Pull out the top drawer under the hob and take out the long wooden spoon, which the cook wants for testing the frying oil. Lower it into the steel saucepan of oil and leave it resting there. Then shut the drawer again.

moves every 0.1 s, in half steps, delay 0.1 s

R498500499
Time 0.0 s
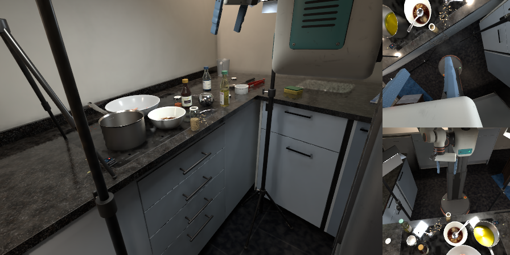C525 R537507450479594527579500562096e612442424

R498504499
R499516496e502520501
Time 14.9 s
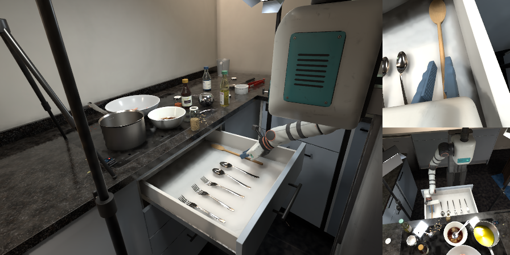C525 R553648476438565544560504580023e614570405

hold
hold
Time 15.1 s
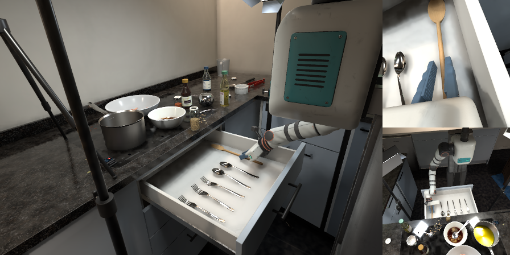C525 R553649476438565544561503579023e612570405

R498504499499500498476
hold
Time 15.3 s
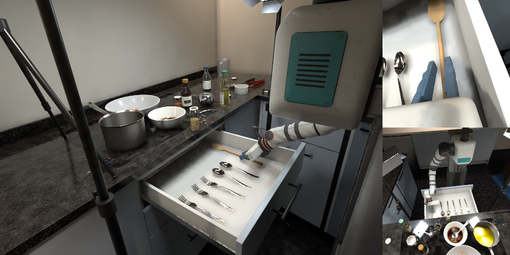C525 R553649476438565544561504579023e612570405

hold
hold
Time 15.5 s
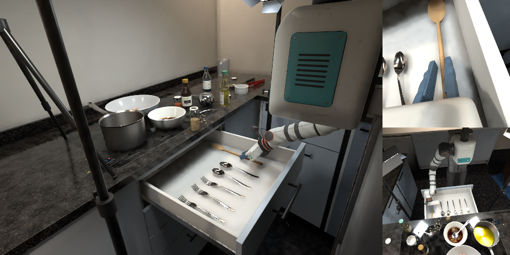C525 R553649476439565545561503579013e612570404

hold
hold
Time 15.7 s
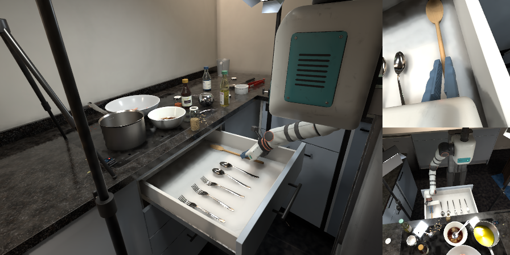C525 R553649476439565545561503579010e612570404

R497488497
R496474495498498499500
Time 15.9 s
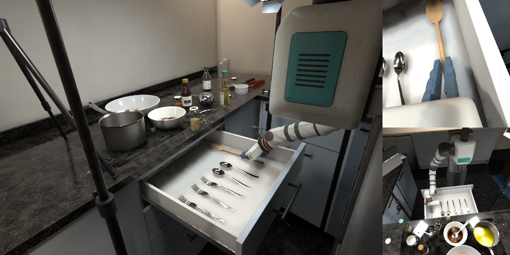C525 R553649476439566544561503579010e612570404

R492466488498492499500
R491468476495484497500
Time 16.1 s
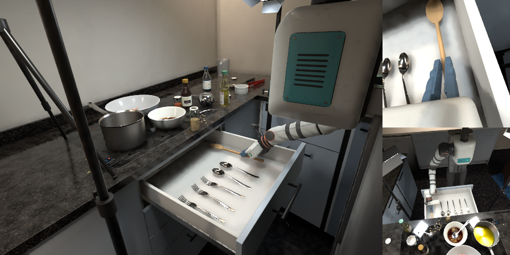C525 R553646475439567543560504580010e614570404

R487462472494478494500
R485456471491476492500
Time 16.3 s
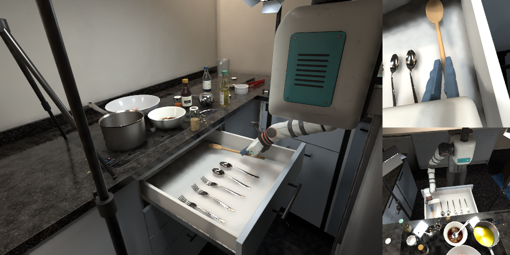C525 R552642472437568537554505584010e618567404

R488460474491478492500
R490470480494484494500
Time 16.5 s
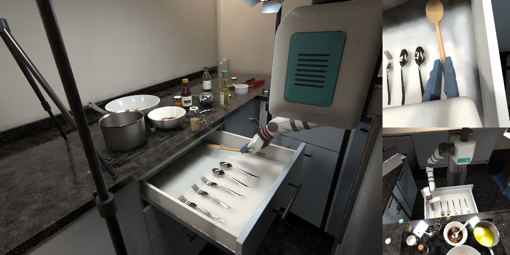C525 R550637469437572529547506588010e621564407

R492484488497490497500
R496494495
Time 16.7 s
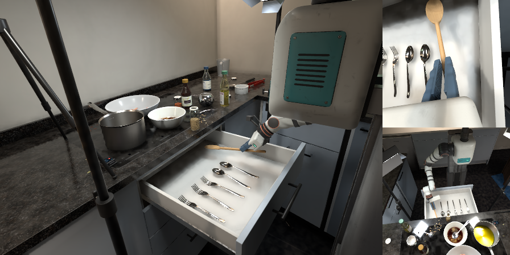C525 R550634468437574524542506591010e624561409

hold
hold
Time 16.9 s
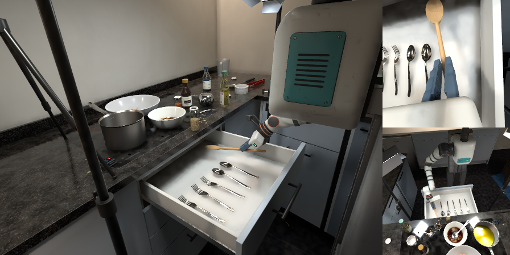C525 R550634467437574523541507591010e624560410

hold
hold
R498498499
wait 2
R500484479499492502500
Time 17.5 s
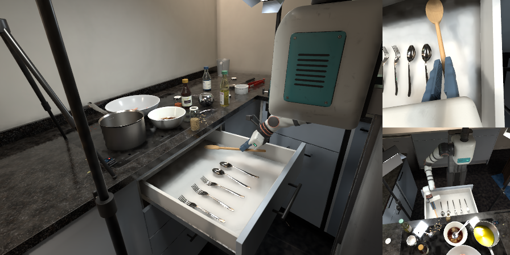C525 R549634467437574523541507591010e624560410

R502466460497482503500
R500452444495474504500
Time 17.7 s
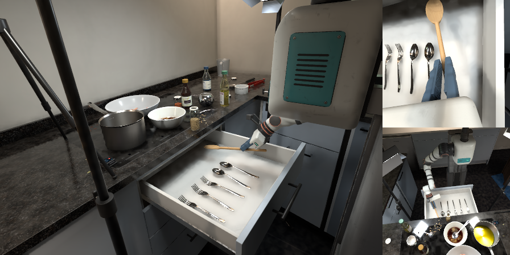C525 R550632464435573520537508593010e626558411

R494444431494468506500
R482446426492466507500
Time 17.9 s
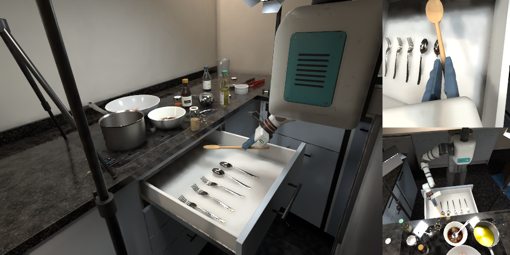C525 R550626458432573512527510596010e631551415

R468448428492466507500
R450444432491468505500
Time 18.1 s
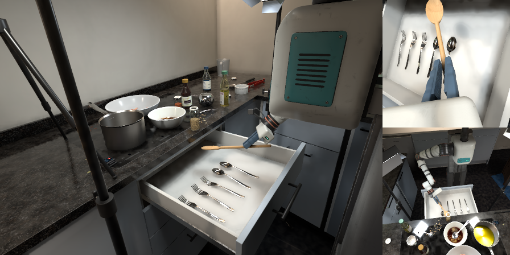C525 R548620450430571500514513598010e634540423

R435438436490468503500
R428432449493468504500
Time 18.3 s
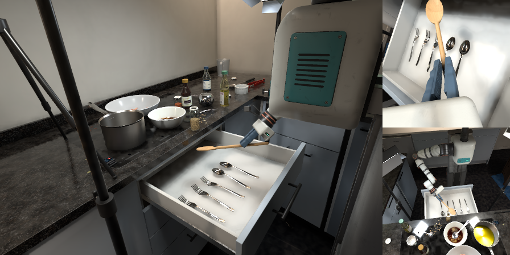C525 R542614443429570490502517599010e632533430

R427428459493470504500
R432420468495470504500
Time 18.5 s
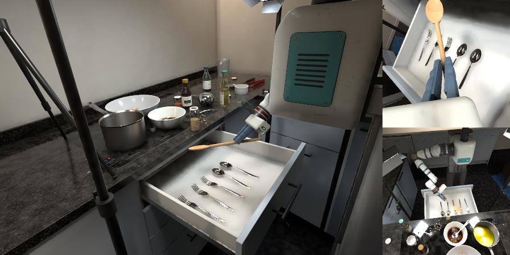C525 R534606438431569479490519598010e629531434

R439412477495470506500
R447408489495472506500
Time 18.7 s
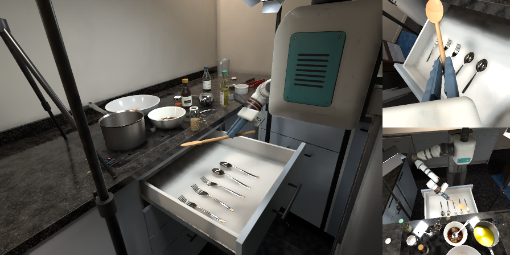C525 R528597435433568470479521595010e626533436

R452406500498476507500
R452408515503482510500
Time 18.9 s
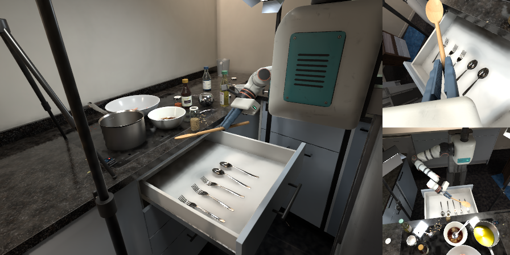C525 R522587434435566462469522592010e623534439

R450410530507486510500
R447422547514492510500
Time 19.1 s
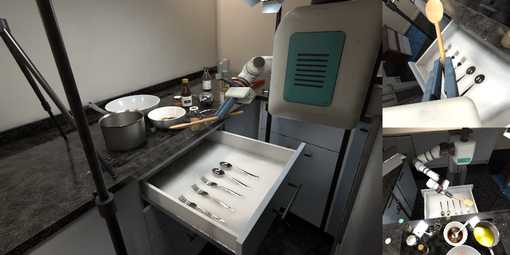C525 R517576436436565459462519590010e620537440

R441436562519496513500
R433448568524500511500
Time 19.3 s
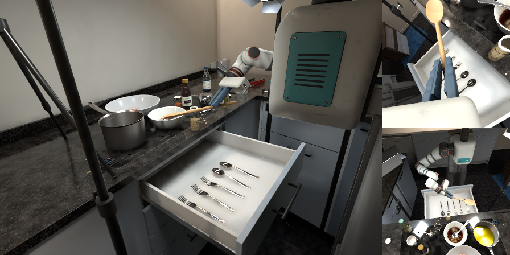C525 R512568442435564460458512590010e613546440

R423458569528502510500
R414468562531500505500
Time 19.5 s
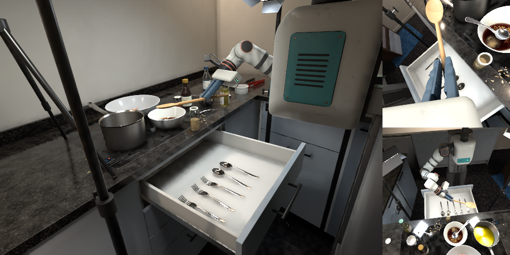C525 R505563450432565466457502590010e600555439

R407474551534500500500
R403476540534498496500
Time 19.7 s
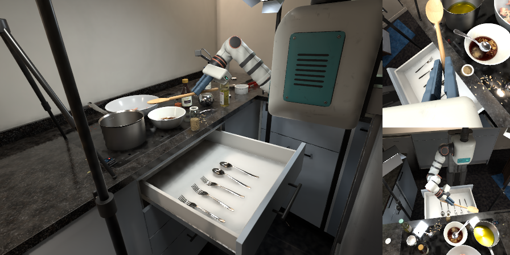C525 R495559457431567473455490589010e581561437

R406476528534498494500
R412476518533496490500
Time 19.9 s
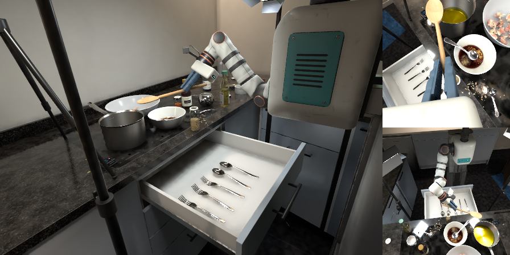C525 R484557461433571480453480586010e561560432

R417474510533496486500
R422470505533494484500
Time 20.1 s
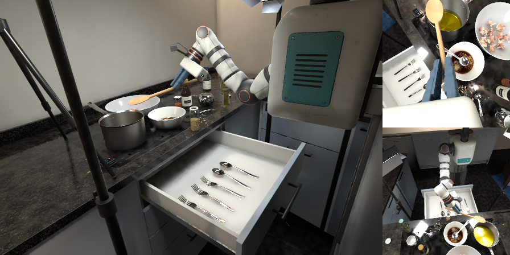C525 R475554463436576487450472582010e546555428

R427468499530494482500
R432468496530494482500
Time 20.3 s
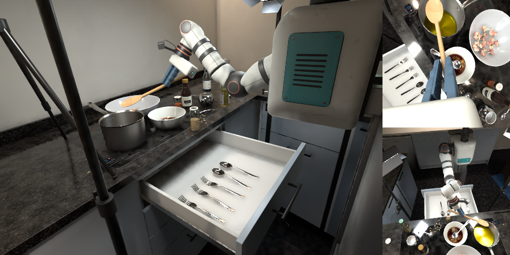C525 R466551464442581495446466577010e536547424

R436468494530492481500
R439466493528492481500
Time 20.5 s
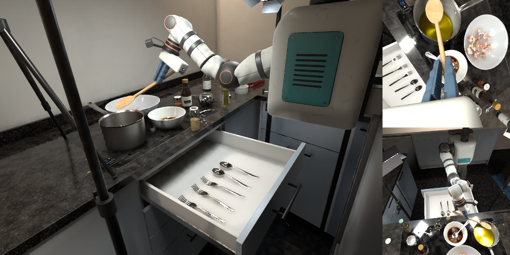C525 R459547464448585502441462571010e529538421

R443466490526492484500
R455472489524494484500
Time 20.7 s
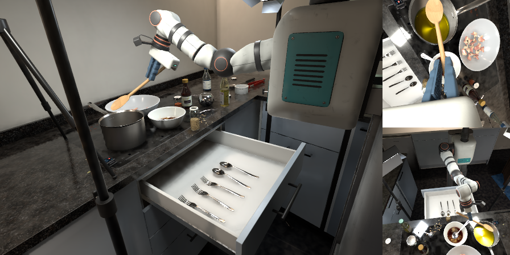C525 R452543463454588509436460565010e524528419

R467480489519496488500
R481488493513496494500
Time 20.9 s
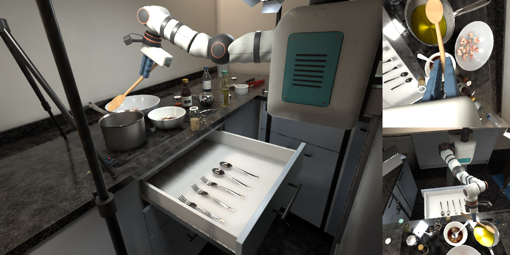C525 R448541462459590515432459560010e521517417

hold
R501500498
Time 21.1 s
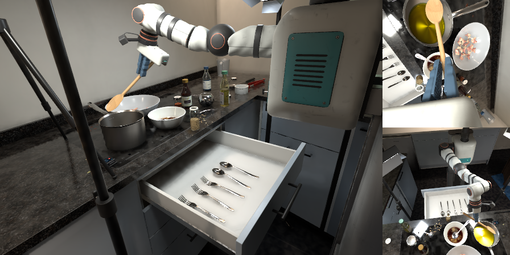C525 R446540462460590518430458558010e521511415

hold
hold
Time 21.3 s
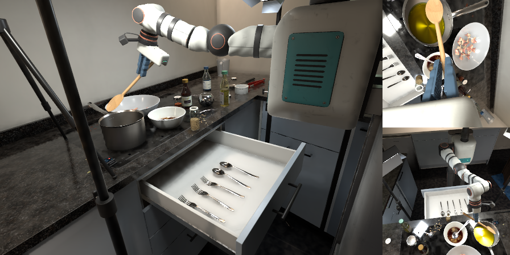C525 R446540462460590518431457558010e521511415

hold
hold
hold
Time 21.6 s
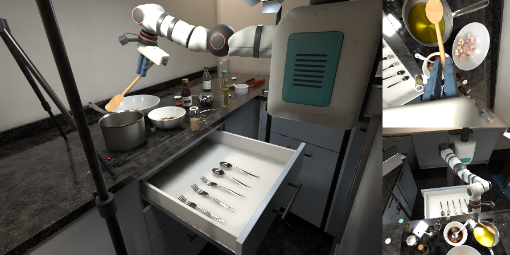C525 R446540462460590518431457558010e521512415

R503498495
hold
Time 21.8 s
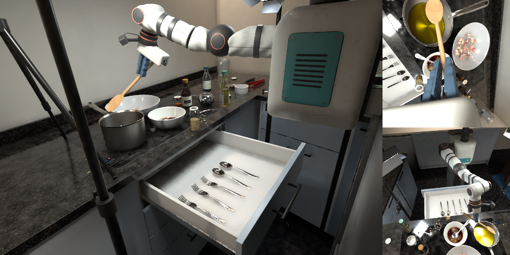C525 R446540462460590518431457558010e521512415

hold
hold
R499524496
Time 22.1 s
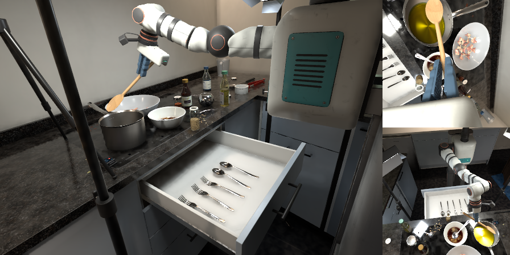C525 R446540462460590518431457558010e521512415

R496548495
R492566494500500500500
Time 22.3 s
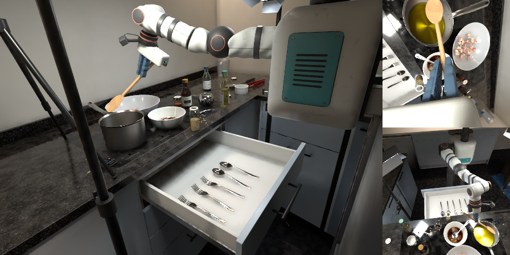C525 R446542462460590518430458558010e521514415

R492574494
R494576495
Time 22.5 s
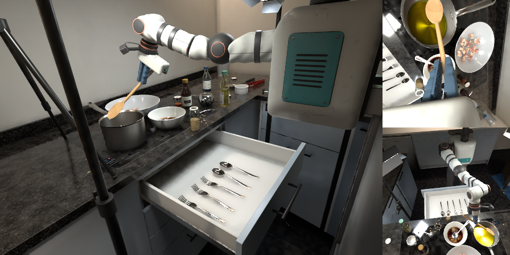C525 R445549461460590518430458558010e520518414

R496572493
R498560492
